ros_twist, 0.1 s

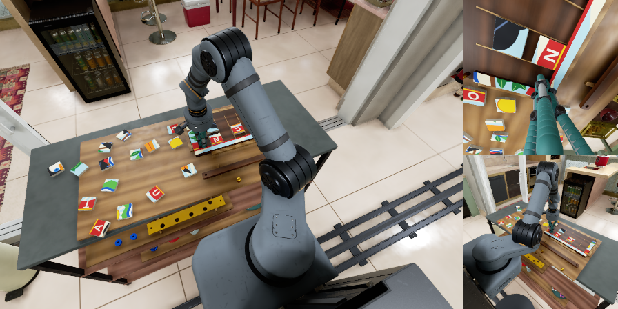R 566 32 37, 4 0 -100, -50 -87 -2, 4. Base. Camera 9 140 767, 52 -22 -82, -39 -92 0

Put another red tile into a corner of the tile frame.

twist: {linear: {x: -0.057, y: 0.001, z: 0.000}, angular: {x: 0.00, y: 0.00, z: 0.00}}
gripper: {position: 0.007}
cmd_vel: {linear: {x: 0.000, y: 0.000}, angular: {z: 0.00}}
